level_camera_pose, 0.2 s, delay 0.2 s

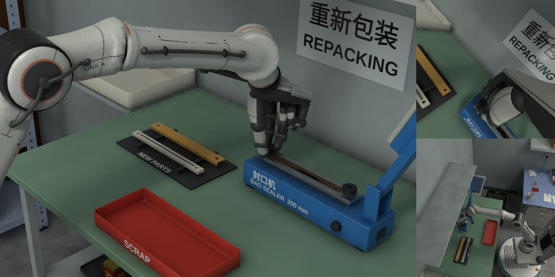R 130 692 1241, 1 100 -1, 49 1 87, 21, tips 23 46 176, 34 91 179, 8 86 178, -15 61 80, -31 59 72. Base. Camera 791, 0 48 88, 100 0 0
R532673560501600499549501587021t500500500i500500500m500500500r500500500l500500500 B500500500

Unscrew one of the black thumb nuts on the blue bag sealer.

R532673560500600499548501587027t501497500i500504500m500504500l501500500
